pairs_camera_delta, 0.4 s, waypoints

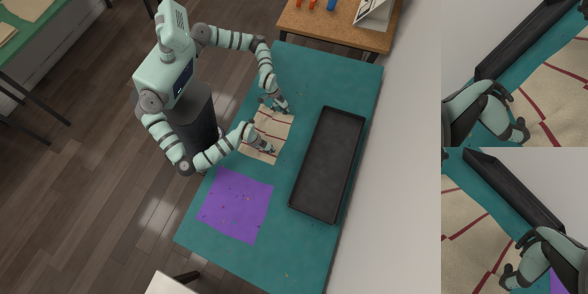R 210 13 1157, 7 31 95, 91 37 -19, 21, tips 14 16 91, 14 63 92, 6 37 62. L 301 -176 1234, 1 46 89, -91 -37 20, 22, tips 14 -16 91, 13 -63 92, 6 -37 62. Base. Camera 1117, -10 -41 -91

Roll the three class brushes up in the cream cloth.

R: position x=-82 y=-75 z=+37 rotation rx=+6.6 ry=+6.5 rz=-3.5 grip=+10 thumb thumb_x=-1 thumb_y=-7 thumb_z=+0 index index_x=-1 index_y=+6 index_z=+0 middle middle_x=+0 middle_y=+0 middle_z=+0 | L: position x=-117 y=+5 z=+4 rotation rx=-9.9 ry=-0.1 rz=+1.0 grip=+9 thumb thumb_x=-1 thumb_y=+6 thumb_z=+0 index index_x=-1 index_y=-6 index_z=+0 middle middle_x=+0 middle_y=+0 middle_z=+0 | base forward=+0 left=+0 turn_left=+0.0
